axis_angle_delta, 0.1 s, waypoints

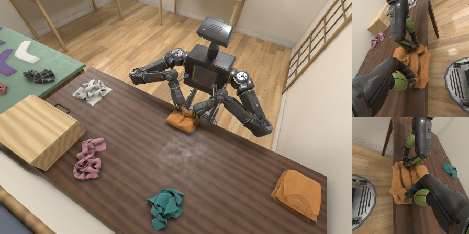R 293 -66 52, -3 -5 -100, 53 84 -6, 0, tips 14 42 126, 22 53 126, 2 53 127, -13 47 122, -28 49 109. L 295 71 53, -2 4 -100, -52 86 5, 0, tips 16 -41 125, 22 -56 125, 7 -53 126, -12 -47 121, -28 -49 109. Base. Camera 899 189 886, -51 -23 -83, -48 88 5

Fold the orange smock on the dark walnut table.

right position: 0.4 -0.2 -1.0; rotation: 0.95 -0.32 -0.04 0.4; gripper: 0.1; thumb: 0.8 4.8 -2.8; index: -0.5 -2.7 -1.4; middle: 0.3 -1.6 -0.9; ring: 0.0 0.0 0.0; little: 0.0 0.0 0.0
left position: 0.6 0.2 -1.1; rotation: 0.60 0.75 0.26 0.1; thumb: 0.5 -4.3 -2.7; index: -0.3 2.3 -1.2; middle: -0.2 1.5 -0.8; ring: 0.0 0.0 0.0; little: 0.0 0.0 0.0
base: 0.0 0.0 0.0
